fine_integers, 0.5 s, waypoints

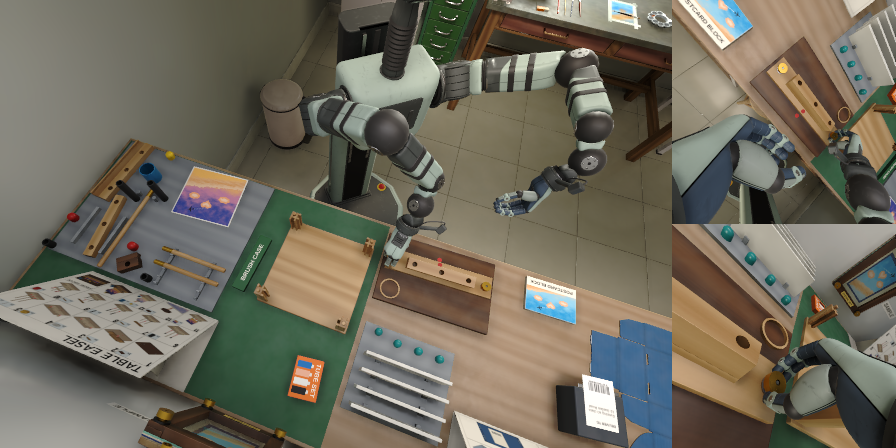R 464 -113 44, 0 0 -100, 60 -80 0, 19, tips 11 22 104, 20 55 105, 5 53 105, -8 34 50. L 474 141 245, -32 -91 -28, -39 -14 91, 20, tips 12 -23 105, 18 -55 105, 3 -55 105, -10 -56 102. Base. Camera 687 -414 962, -38 17 -91, 34 94 3
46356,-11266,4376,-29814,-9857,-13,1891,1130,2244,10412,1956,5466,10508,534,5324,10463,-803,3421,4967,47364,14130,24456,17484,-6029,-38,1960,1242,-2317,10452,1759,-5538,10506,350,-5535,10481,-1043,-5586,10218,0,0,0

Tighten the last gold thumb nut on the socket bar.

46358,-11212,4476,-31035,-4795,-116,2295,1168,2010,10431,1985,5703,10525,539,5529,10520,-803,3421,5096,47401,14116,24410,17477,-6025,-43,1915,1226,-2323,10454,1757,-5557,10510,349,-5474,10486,-1046,-5572,10222,-10,-12,1
